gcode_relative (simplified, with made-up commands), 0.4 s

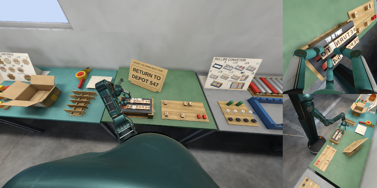R 458 238 947, 15 -54 -83, -72 -63 28, 34, tips 0 -28 152, 18 10 149, -24 14 152. Base. Camera 101 21 1554, 57 16 -81, 27 -96 0

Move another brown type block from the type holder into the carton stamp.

G91 G1 X7.1 Y-85.1 Z6.5 A0.1 B0.2 C-1.7 S39.9
M100 (index) 2.5 1.7 1.6
